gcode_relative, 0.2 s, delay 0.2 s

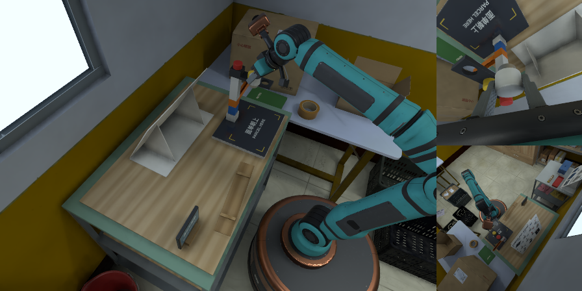R 503 -178 359, 46 -21 -86, 43 90 2, 42. Base. Camera 297 618 959, 25 -58 -78, -90 -43 4

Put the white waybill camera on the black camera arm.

G91 G1 X-4.6 Y-17.1 Z-11.0 A0.0 B0.0 C-0.9 S32.8
